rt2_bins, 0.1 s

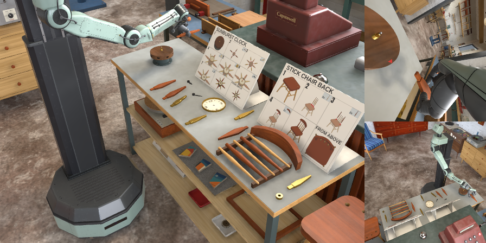R -146 782 126, -2 54 -84, -100 -3 0, 15, tips 23 32 129, 24 79 131, 8 54 75, -14 52 67. Base. Camera 1746 -335 1105, -70 39 -60, 52 85 -5

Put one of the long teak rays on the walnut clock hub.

0 128 128 128 128 128 128 254 128 128 128 128 128 128 128 128 128 128 128 128 128 128 128
